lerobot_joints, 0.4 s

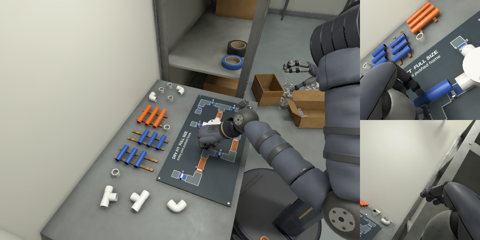R joints -47 39 -19 122 -4 33 13, 258 -102 152, 61 61 -50, 36 35 86, 96, tips 15 -12 123, 21 106 124, 4 106 125, -13 107 122, -28 104 102. L joints -45 28 7 133 -5 -61 53, 275 352 50, 0 -1 -100, -86 -51 0, 5, tips 15 -34 124, 15 -64 125, 7 -45 62, -10 -43 56, -22 -41 51. Torso joints 842. Camera -36 718 700, 54 -41 -73, -61 -79 -1
{"right_j1.pos": -47.0, "right_j2.pos": 38.9, "right_j3.pos": -18.6, "right_j4.pos": 121.6, "right_j5.pos": -3.6, "right_j6.pos": 33.1, "right_j7.pos": 13.3, "right_grip.pos": 100, "right_thumb_x.pos": 15.0, "right_thumb_y.pos": -12.1, "right_thumb_z.pos": 123.1, "right_index_x.pos": 21.1, "right_index_y.pos": 105.7, "right_index_z.pos": 124.2, "right_middle_x.pos": 4.0, "right_middle_y.pos": 106.4, "right_middle_z.pos": 125.3, "right_ring_x.pos": -12.5, "right_ring_y.pos": 106.7, "right_ring_z.pos": 121.6, "right_little_x.pos": -28.1, "right_little_y.pos": 104.4, "right_little_z.pos": 102.2, "left_j1.pos": -45.5, "left_j2.pos": 27.8, "left_j3.pos": 6.6, "left_j4.pos": 132.9, "left_j5.pos": -4.6, "left_j6.pos": -61.0, "left_j7.pos": 53.5, "left_grip.pos": 5, "left_thumb_x.pos": 15.0, "left_thumb_y.pos": -34.1, "left_thumb_z.pos": 123.5, "left_index_x.pos": 15.2, "left_index_y.pos": -63.5, "left_index_z.pos": 124.6, "left_middle_x.pos": 6.8, "left_middle_y.pos": -44.7, "left_middle_z.pos": 62.4, "left_ring_x.pos": -10.3, "left_ring_y.pos": -42.9, "left_ring_z.pos": 55.8, "left_little_x.pos": -21.9, "left_little_y.pos": -41.3, "left_little_z.pos": 51.1, "t1.pos": 841.6}

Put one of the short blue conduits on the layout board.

{"right_j1.pos": -47.0, "right_j2.pos": 38.9, "right_j3.pos": -18.6, "right_j4.pos": 121.6, "right_j5.pos": -3.6, "right_j6.pos": 33.1, "right_j7.pos": 13.3, "right_grip.pos": 100, "right_thumb_x.pos": 14.9, "right_thumb_y.pos": -12.0, "right_thumb_z.pos": 123.1, "right_index_x.pos": 21.1, "right_index_y.pos": 105.6, "right_index_z.pos": 124.3, "right_middle_x.pos": 3.9, "right_middle_y.pos": 106.3, "right_middle_z.pos": 125.3, "right_ring_x.pos": -12.6, "right_ring_y.pos": 106.7, "right_ring_z.pos": 121.6, "right_little_x.pos": -28.2, "right_little_y.pos": 104.3, "right_little_z.pos": 102.2, "left_j1.pos": -45.1, "left_j2.pos": 27.5, "left_j3.pos": 6.1, "left_j4.pos": 131.6, "left_j5.pos": -4.9, "left_j6.pos": -59.8, "left_j7.pos": 53.5, "left_grip.pos": 0, "left_thumb_x.pos": 16.3, "left_thumb_y.pos": -48.9, "left_thumb_z.pos": 118.7, "left_index_x.pos": 17.6, "left_index_y.pos": -48.8, "left_index_z.pos": 119.8, "left_middle_x.pos": 6.8, "left_middle_y.pos": -44.7, "left_middle_z.pos": 62.4, "left_ring_x.pos": -10.6, "left_ring_y.pos": -43.2, "left_ring_z.pos": 55.6, "left_little_x.pos": -21.3, "left_little_y.pos": -40.5, "left_little_z.pos": 51.3, "t1.pos": 841.6}
